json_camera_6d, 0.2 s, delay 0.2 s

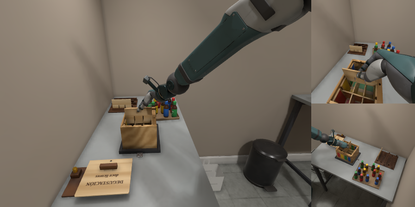R -69 21 650, -66 68 32, 5 -38 92, 0, tips 15 38 125, 17 53 126, 7 44 70. Base. Camera 1254, -1 -91 -42
{"arm": {"position": [-0.069, 0.021, 0.650], "rotation": [-0.748, -0.627, -0.217, 0.052, -0.381, 0.923], "gripper": 0.000, "thumb": [0.015, 0.038, 0.125], "index": [0.017, 0.053, 0.126], "middle": [0.007, 0.044, 0.070]}, "base": [0.000, 0.000, 0.000]}

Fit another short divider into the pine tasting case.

{"arm": {"position": [-0.069, 0.065, 0.670], "rotation": [-0.790, -0.576, -0.213, 0.020, -0.371, 0.929], "gripper": 0.000, "thumb": [0.016, 0.041, 0.124], "index": [0.017, 0.049, 0.125], "middle": [0.007, 0.044, 0.071]}, "base": [0.000, 0.000, 0.000]}
